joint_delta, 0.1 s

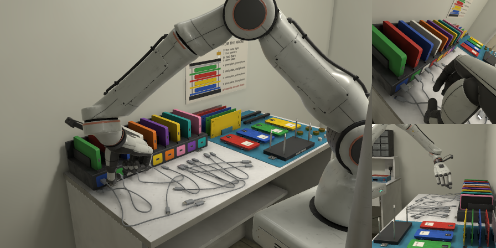R joints -47 37 94 -68 74 120, 585 337 64, 20 7 -98, 47 -88 4, 8, tips 24 46 154, 25 88 157, 9 62 106, -14 57 94, -31 55 84. Torso joints 518. Base. Camera -317 684 572, 79 -51 -34, -55 -84 -2

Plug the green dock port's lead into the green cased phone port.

R506474574492392546499t500500500i499500500m500500500r500500500l501500500 B500500500
